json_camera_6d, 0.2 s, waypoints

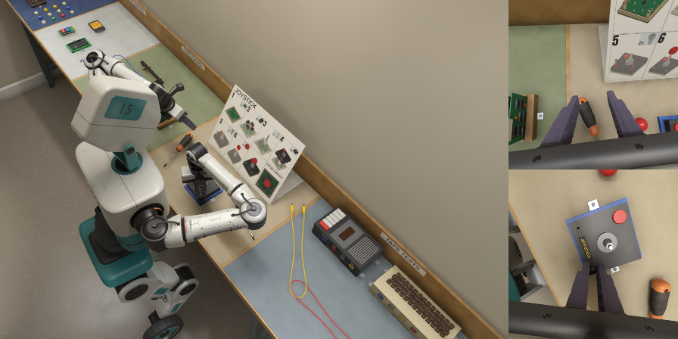R -212 97 1704, -5 60 80, 98 -12 15, 14. L -275 -194 1812, 35 34 87, 68 55 -49, 50. Base. Camera 1483, 5 -60 -80
{"right": {"position": [-0.212, 0.097, 1.704], "rotation": [-0.186, -0.792, 0.581, 0.981, -0.119, 0.153], "gripper": 0.014}, "left": {"position": [-0.275, -0.194, 1.812], "rotation": [0.643, -0.765, 0.038, 0.680, 0.547, -0.488], "gripper": 0.050}, "base": [0.000, 0.000, 0.000]}

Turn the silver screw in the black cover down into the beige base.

{"right": {"position": [-0.212, 0.097, 1.704], "rotation": [-0.611, -0.653, 0.447, 0.790, -0.469, 0.396], "gripper": 0.014}, "left": {"position": [-0.275, -0.194, 1.812], "rotation": [0.643, -0.765, 0.038, 0.680, 0.547, -0.488], "gripper": 0.050}, "base": [0.000, 0.000, 0.000]}
